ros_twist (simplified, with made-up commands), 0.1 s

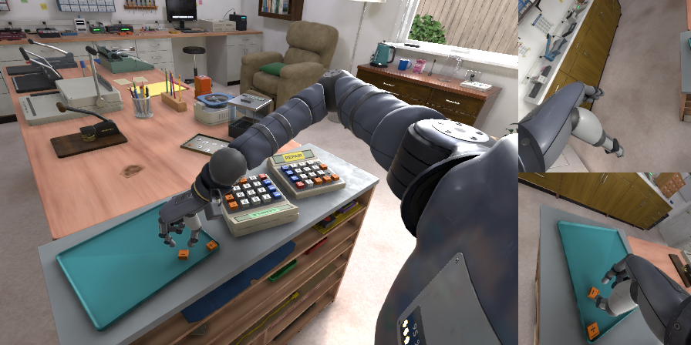R 481 -273 55, 0 0 -100, 97 23 0, 13, tips 15 27 124, 15 67 126, 7 43 74, -10 41 66, -21 40 59. L 503 197 294, 0 0 -100, -100 0 0, 96, tips 15 12 123, 21 -106 124, 4 -106 125, -13 -107 122, -28 -104 102. Base. Camera 255 123 534, 13 -83 -55, -98 -19 6

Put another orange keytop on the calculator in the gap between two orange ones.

right_twist: {linear: {x: -0.003, y: 0.000, z: -0.082}, angular: {x: 0.00, y: 0.00, z: 0.04}}
right_gripper: {position: 0.014}
right_thumb: {thumb_x: 0.000, thumb_y: 0.000, thumb_z: 0.000}
right_index: {index_x: 0.000, index_y: 0.000, index_z: 0.000}
right_middle: {middle_x: 0.000, middle_y: 0.000, middle_z: 0.000}
right_ring: {ring_x: 0.000, ring_y: 0.000, ring_z: 0.000}
right_little: {little_x: 0.000, little_y: 0.000, little_z: 0.000}
left_twist: {linear: {x: 0.000, y: 0.000, z: 0.000}, angular: {x: 0.00, y: 0.00, z: 0.00}}
left_gripper: {position: 0.096}
left_thumb: {thumb_x: 0.000, thumb_y: 0.000, thumb_z: 0.000}
left_index: {index_x: 0.000, index_y: 0.000, index_z: 0.000}
left_middle: {middle_x: 0.000, middle_y: 0.000, middle_z: 0.000}
left_ring: {ring_x: 0.000, ring_y: 0.000, ring_z: 0.000}
left_little: {little_x: 0.000, little_y: 0.000, little_z: 0.000}
cmd_vel: {linear: {x: 0.000, y: 0.000}, angular: {z: 0.00}}
